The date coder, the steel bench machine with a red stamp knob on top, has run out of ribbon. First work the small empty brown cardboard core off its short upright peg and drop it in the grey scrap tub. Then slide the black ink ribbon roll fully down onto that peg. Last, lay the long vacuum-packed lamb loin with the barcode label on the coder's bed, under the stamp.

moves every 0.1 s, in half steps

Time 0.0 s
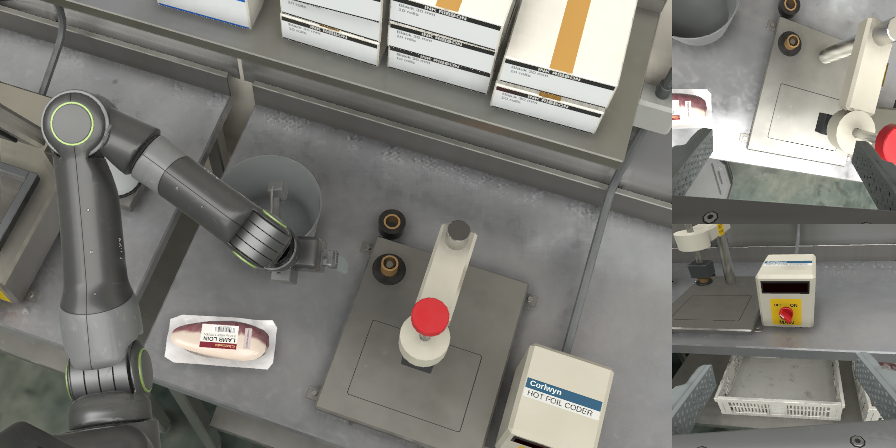C564 R565887239520534592598497480110e481870189 L481837393528594521595475483110e403768416

R497498500 L493498501
R497504500 L493504501
R499518499e504516504 L494518500e503508494
R499534499e506534503 L494534500e502526493
R499540499e504542502 L496540501e502536496
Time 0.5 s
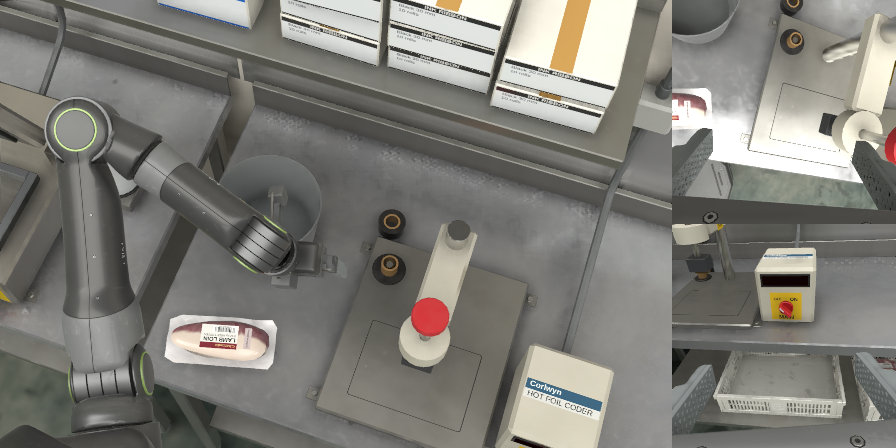C564 R565892239520534592598497480110e481874189 L481842393528594521595475483110e403772417

R499534499e504538502 L496534501e500534497
R497522497e504526502 L494522500e500522497
hold
hold
hold
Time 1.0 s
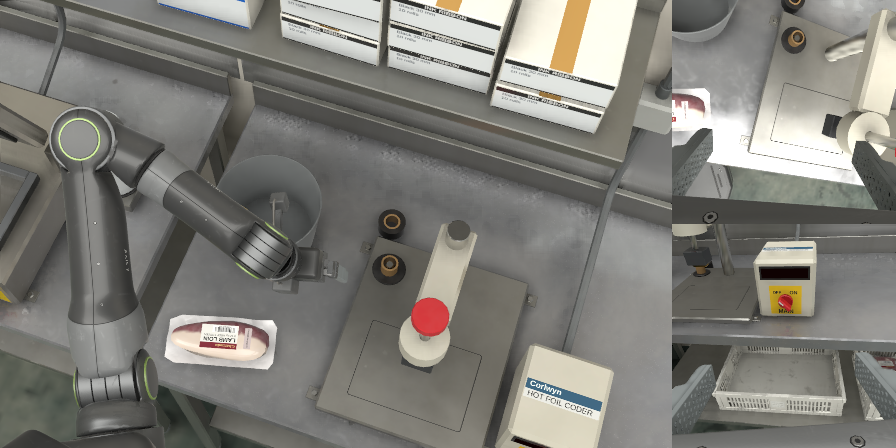C564 R565896239520534592598497480110e481880188 L481846393528594521595475483110e403778416

R497500500
hold
L498500504499498499496
L505500506497496494500
L518500511495492488492
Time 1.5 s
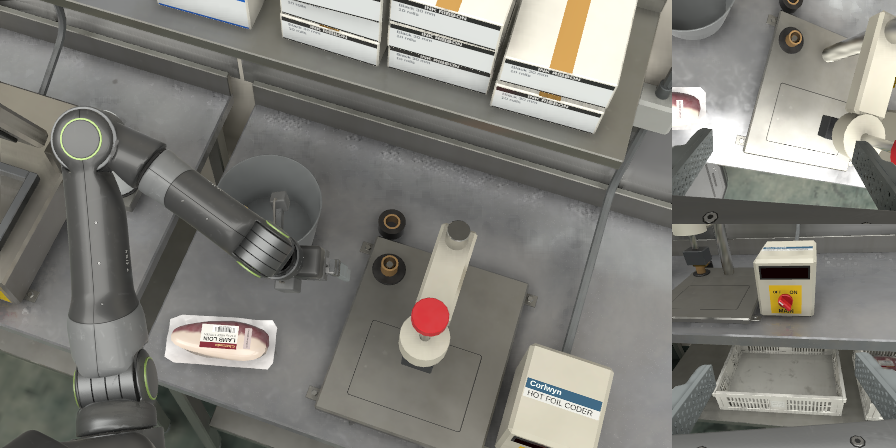C564 R565897239520534592598497480110e481880188 L483847394530593521595472485110e403779417

L533500518491484481500
L542500524487480477489
L546500526484478474500
L546502529484478474496e502534514
L540504531485478475500e505564520
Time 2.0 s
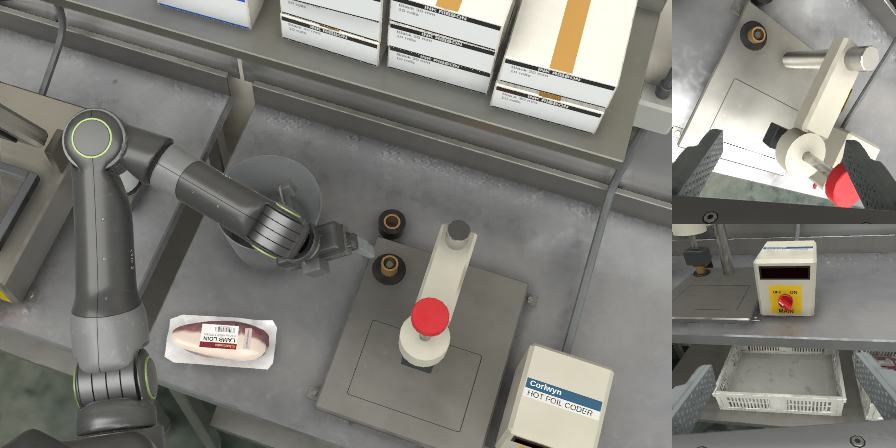C564 R565896239520534592598497480110e481880188 L496848401547587516587452509094e404789422

L539504530484476477496e505590528
L537504531484476477500
L534506534484476477497
L531510534482476478500
L530510535481476479496
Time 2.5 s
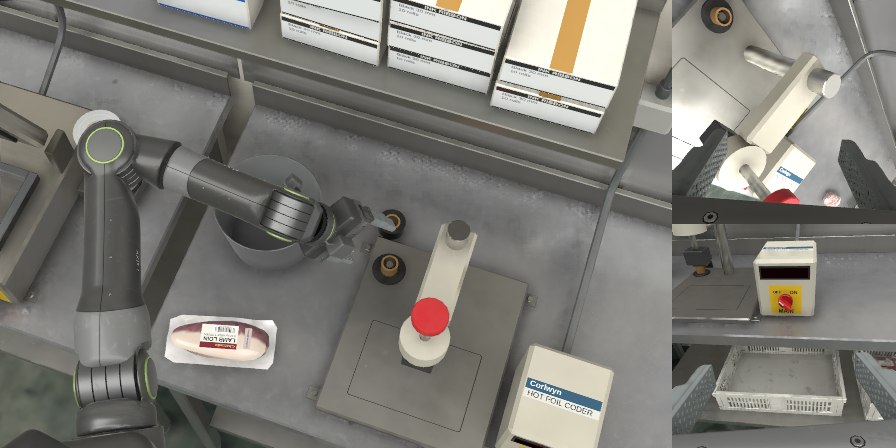C564 R565897239520534592598497480110e481880188 L508850410561578515570439537083e404805426

L528512536482474481500
L527516538484474480496
L526520536482474478500
L521522538482474481496
L520526539481474482500
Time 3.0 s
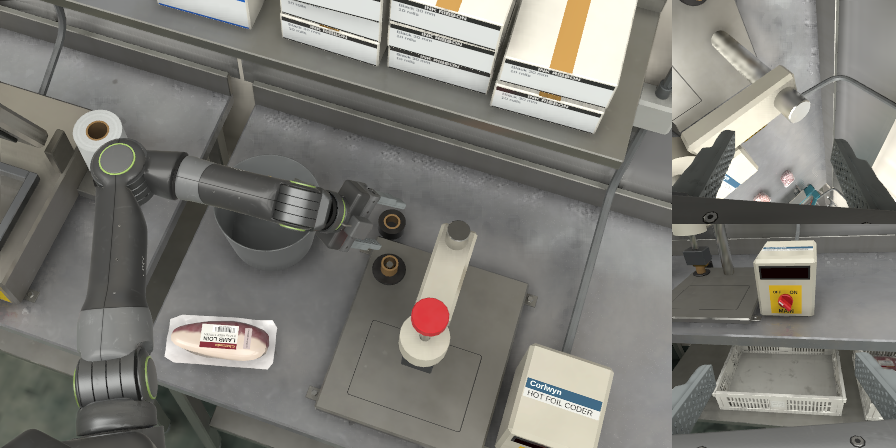C564 R565896239520534592598497480110e481880188 L516856421570569518546437562075e405822427

L518528537481476482496
L517532536481474482500
L516536537481474482496
L513542537482474484500
L510546534481474485496
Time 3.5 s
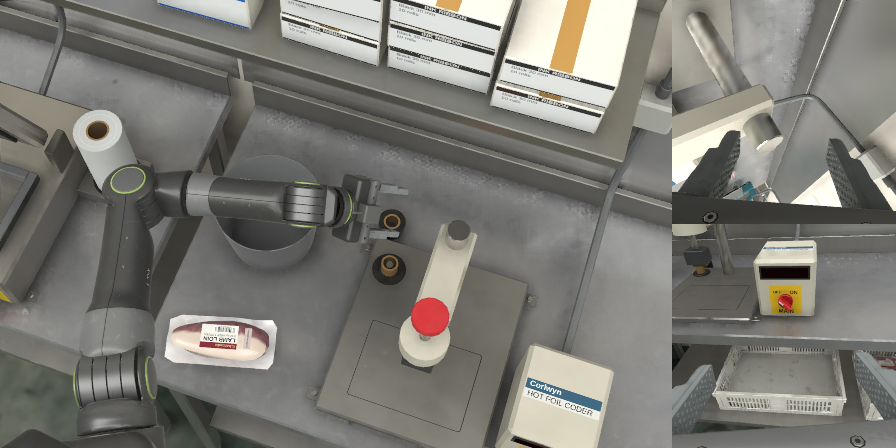C564 R565897239520534592598497480110e481880188 L521867432575561524518445582063e406839425

L507550531481472485500
L505556531481472485497
L502562528479474487500
L501566524479474487496
L498572521479472487500
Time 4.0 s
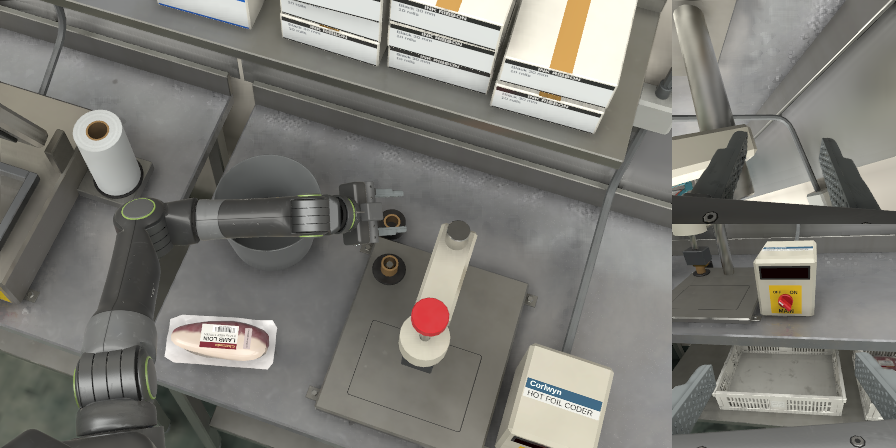C564 R565896239520534592598497480110e481880188 L523885440576556532489462592056e407857419

L497580517478472488500
L494586511479472489500
L490590504479472489500
L486592497479474489500
L485596490479476492500
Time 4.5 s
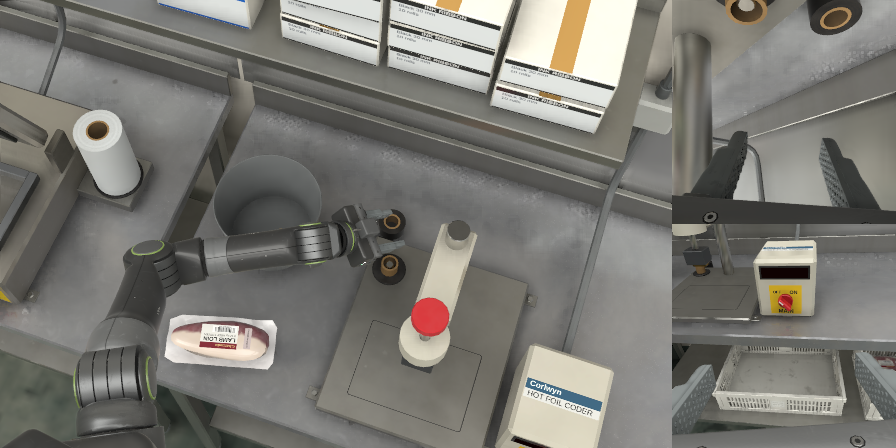C564 R565897239520534592598497480110e481880188 L521908443573556539464482592056e409875407

L486596483480476494500
L488590478480478494500
L491582481485484495500
L496572487489488497500
L504558493
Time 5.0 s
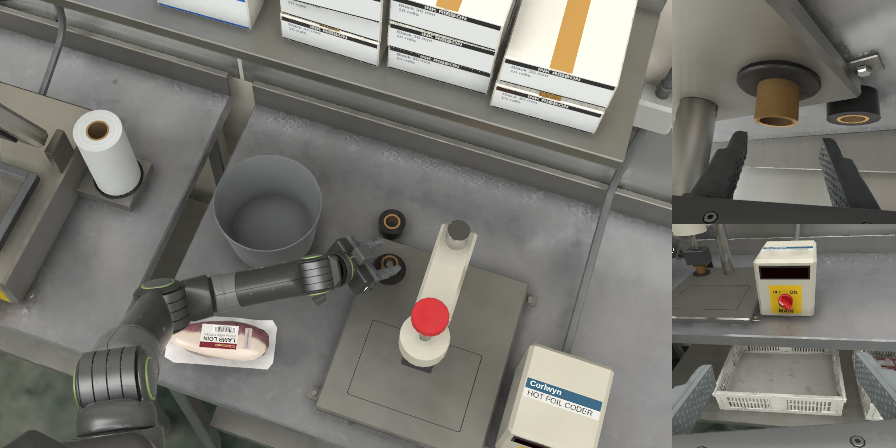C564 R565897239520534592598497480110e481880188 L519934438568559543447499585056e412888394

L508542500497496500500
L510530505
L508520503
L501508501
hold
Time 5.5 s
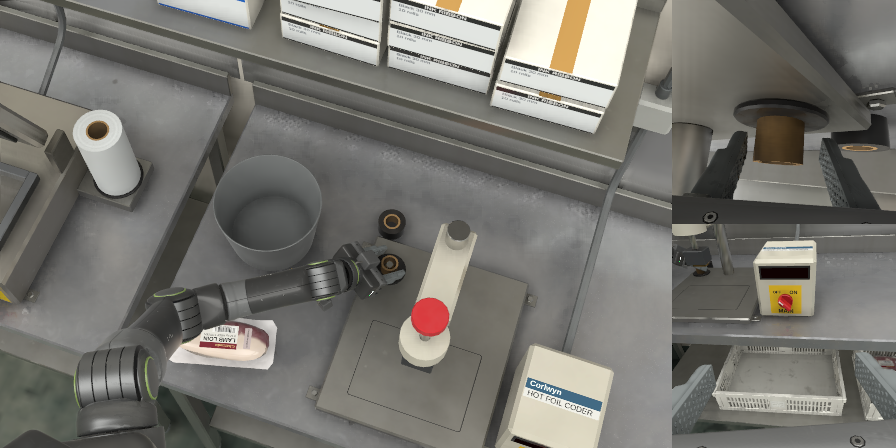C564 R565897239520534592598497480110e481880188 L521940439568559543446500584056e417890391

hold
hold
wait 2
L499496499
hold
hold
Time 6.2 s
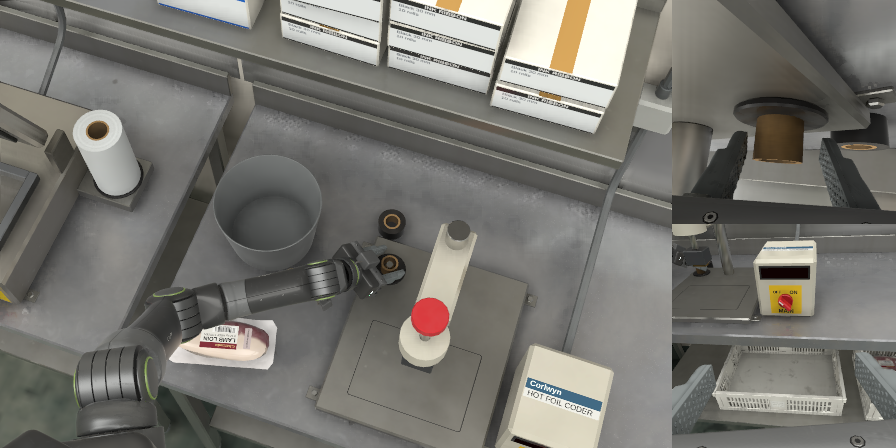C564 R565897239520534592598497480110e481880188 L521940439568559543446500584056e417890391

L496498498
hold
hold
L500500497
L503502494500500500494
L503500494
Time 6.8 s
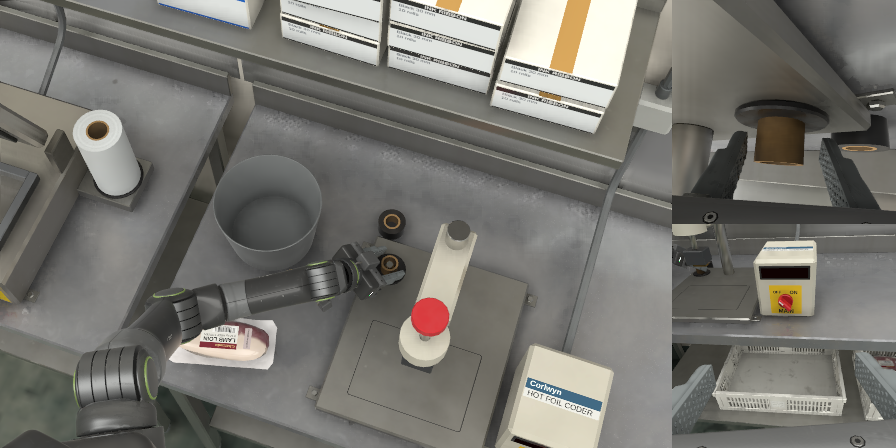C564 R565897239520534592598497480110e481880188 L522941439568560543446500584056e417890391

hold
L497498497
L497498497500500500494
hold
L499498499500500500494
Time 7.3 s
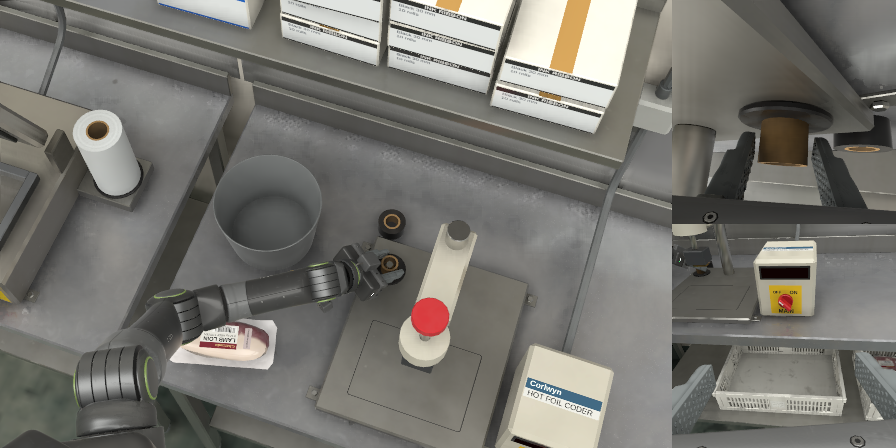C564 R565897239520534592598497480110e481880188 L522941438568560543446500584044e417891390

hold
L497500500500500500494
hold
L497498500500500500494
hold
L497498500500500500494
L497494500
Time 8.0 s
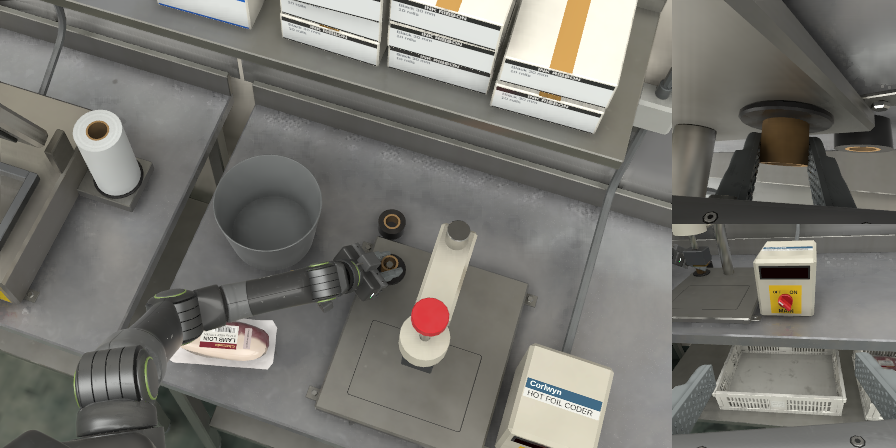C564 R565897239520534592598497480110e481880188 L522941438568560543446500584034e417891390

L497488500
L497480500
L499472499
L499460499
L499452499
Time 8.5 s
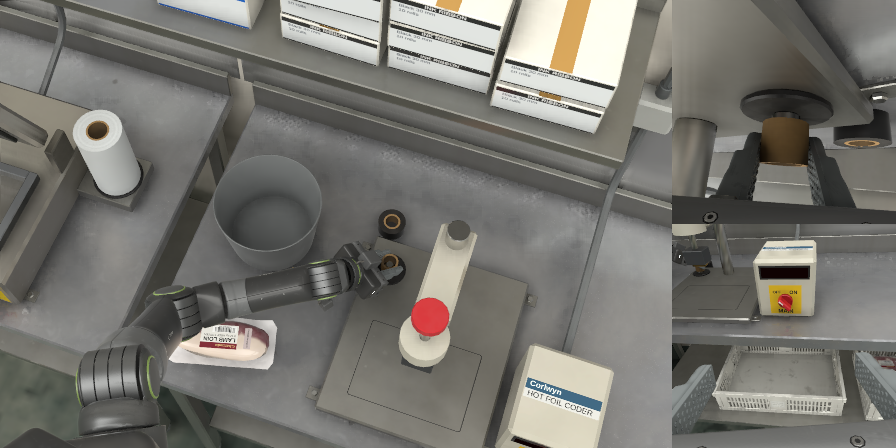C564 R566897239519534592598497480110e481880188 L522938438567561543446500584034e416890392

L497448497
L497456497
L496480498
R500500500 L500500500
L503504500
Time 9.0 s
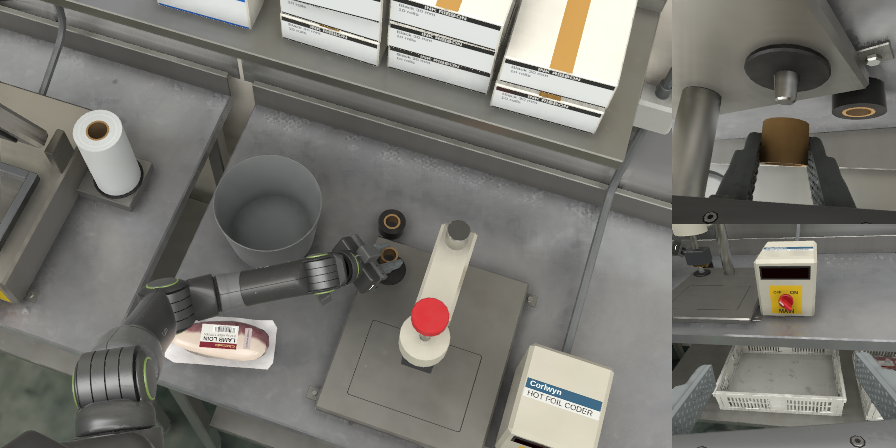C564 R565896239520534592598497480110e481880188 L521930438568560543446500584034e414888394

hold
hold
hold
L496496498
L496496498
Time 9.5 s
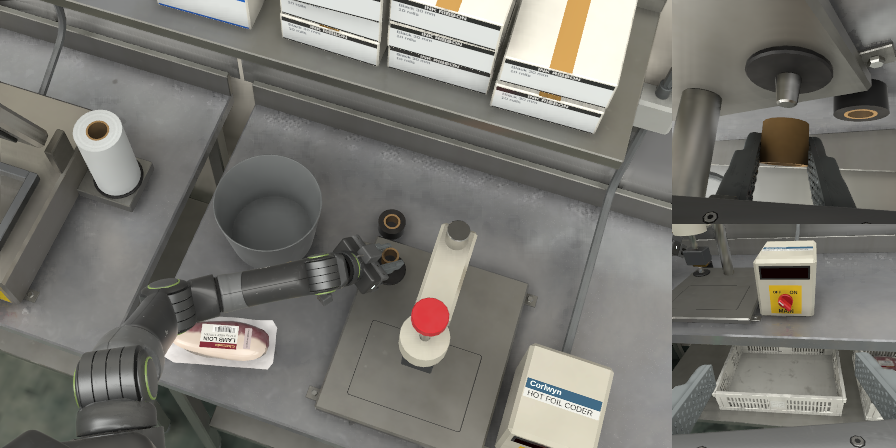C564 R565897239520534592598497480110e481880188 L522931438568560543446500584034e414888394

hold
hold
L493488501
L486476502501496499500
L477456505500490500500
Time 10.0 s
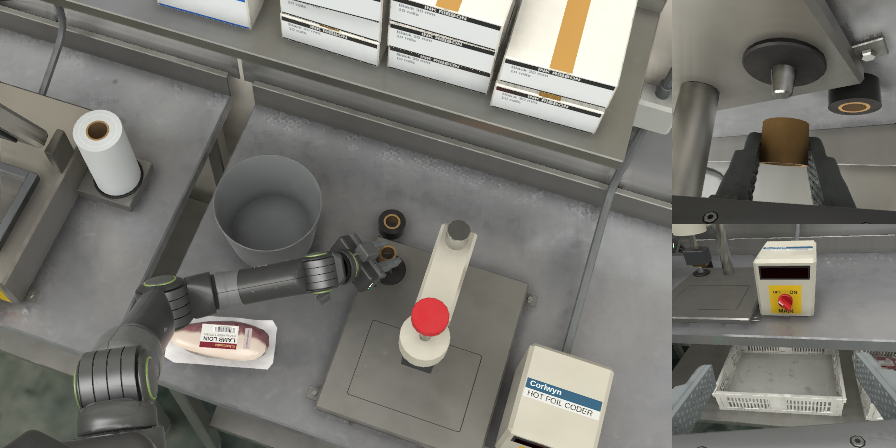C564 R565897239520534592598497480110e481880189 L520927439567560545444500583034e413887395

L468436510500486500500
L458422514500484500500
L451416518500480500500
L444414519500478500500
L437418520500478500500
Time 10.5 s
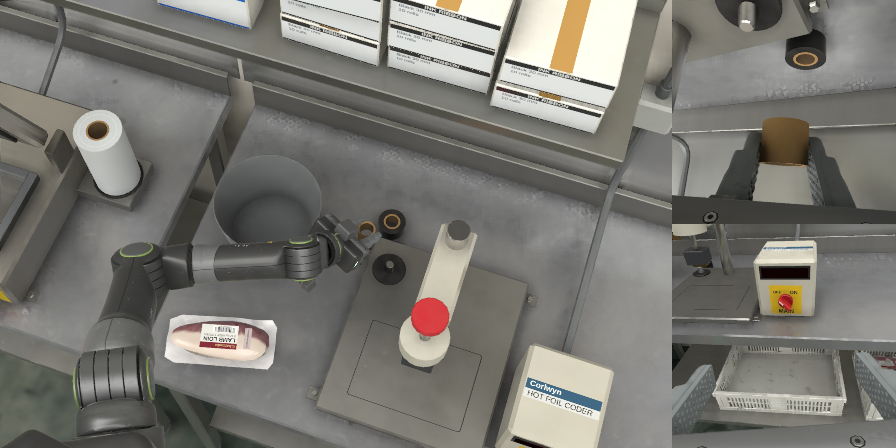C564 R565897239519534592598497480110e481880189 L509908443559560555432500573034e403876406

L428428523500478500500
L421440527499478501500
L410462529499478501500
L403482530500478500500
L400494530500480500500
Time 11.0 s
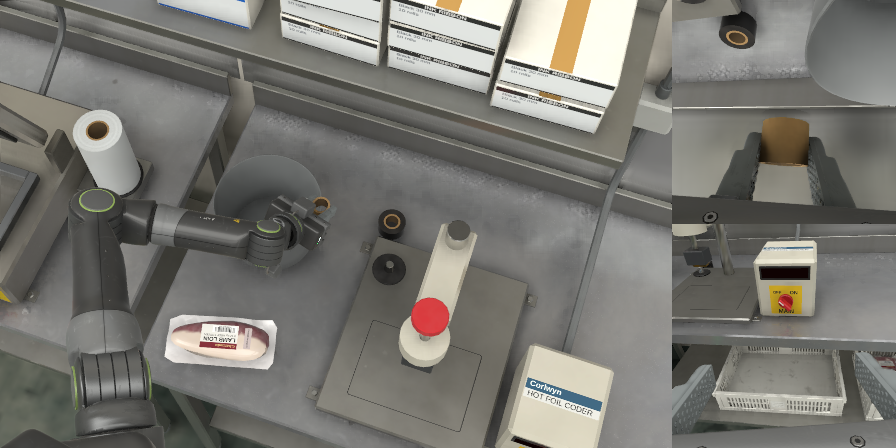C564 R565897239519534592598497480110e481880189 L486895450546560565418500558034e389849419

L400500530500480500500
L400508530500480500500
L405518531500480500500
L427536521497480500500
L453550514497480500500
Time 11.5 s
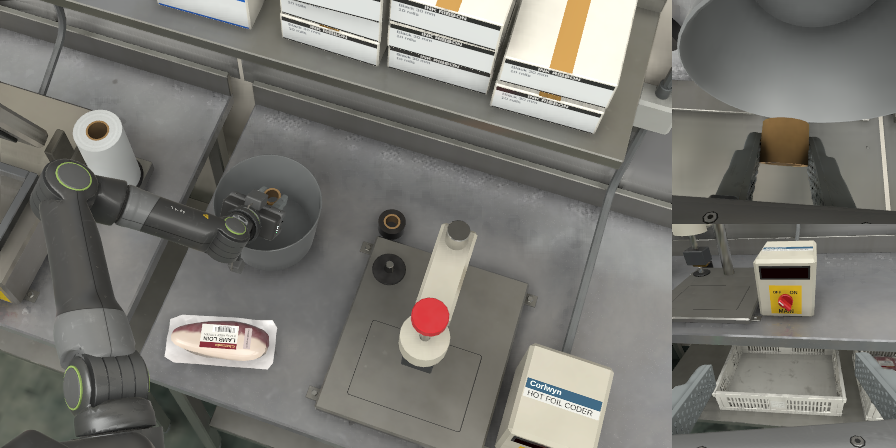C564 R565897239520534592598497480110e481880189 L460901458532561572408500540034e380828422

L476544506500486500500
L490528501501492501500
L497512497
hold
hold
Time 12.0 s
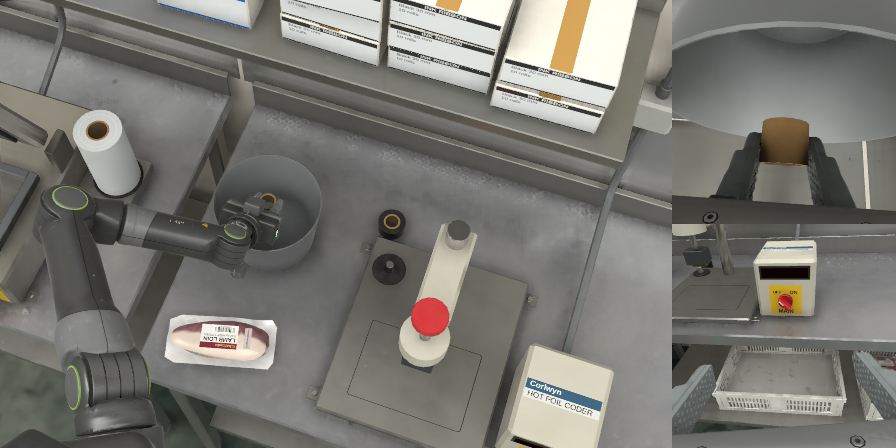C564 R565897239520534592598497480110e481880189 L459907459527561574406500535034e377843417

hold
L496498498500500500518
hold
hold
hold
hold
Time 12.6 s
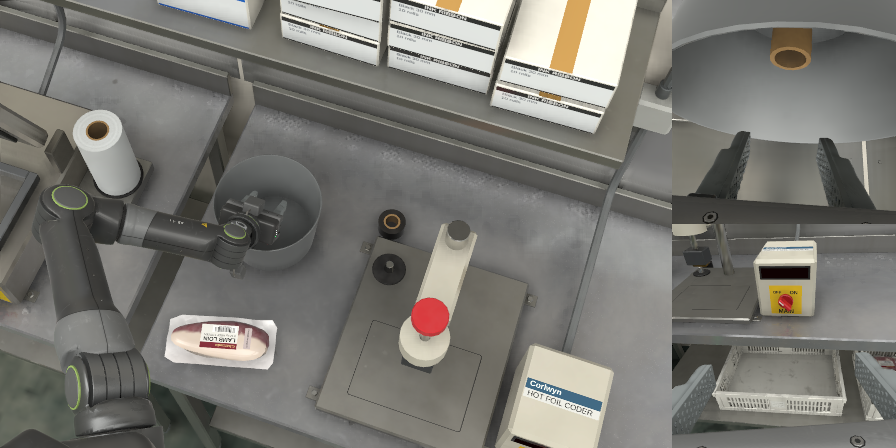C564 R565897239520534592598497480110e481880189 L458907459527561574406500535052e377842417

hold
L499494499501500499505
L499484499
L500470497500502500505
L504446499500504500500
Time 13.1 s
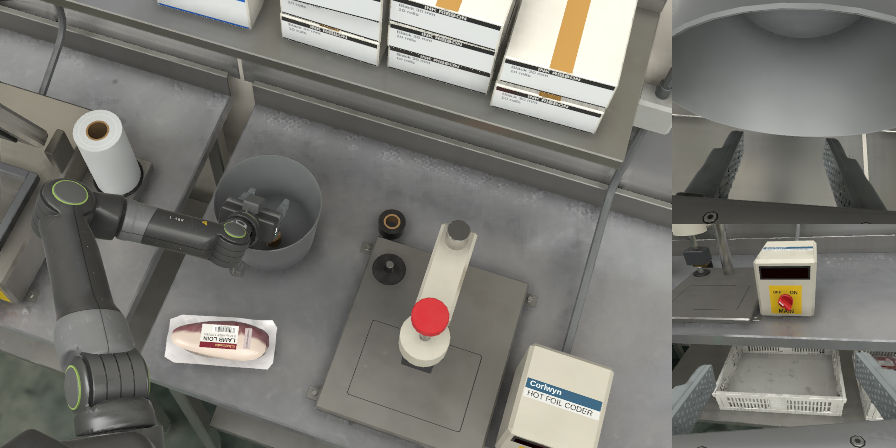C564 R565897239520534592598497480110e481880189 L458905459528561574406500535062e378837419

L511424498500504500505
L535420497500504500500
L561428498501504499505
L574448500501504499500
L574472500
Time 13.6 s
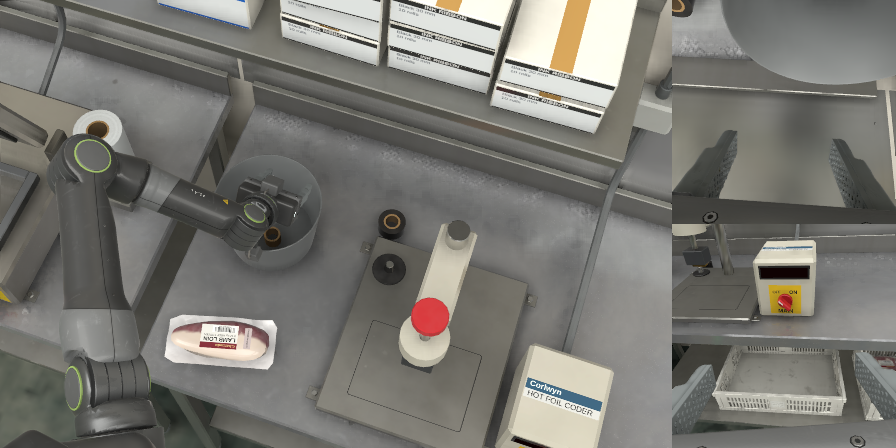C564 R566897239520534592598497480110e481880189 L469887459531560574408500539072e390817425

L576486500501504499505
L591494500501506499500
L600504499501506499505
L602524495501506499500
L592546496501506499505
